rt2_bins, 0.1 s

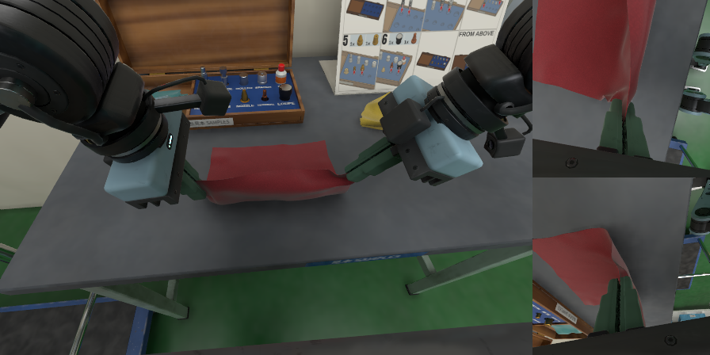R 422 -149 102, 13 46 -88, -99 0 -14, 2. L 417 82 87, 12 -21 -97, -99 1 -13, 2. Base. Head -4 53. Camera 231 -5 355, 60 -4 -80, -7 -100 0

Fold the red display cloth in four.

0 124 128 123 128 129 128 255 124 128 123 128 129 128 255 128 128 128 128 128
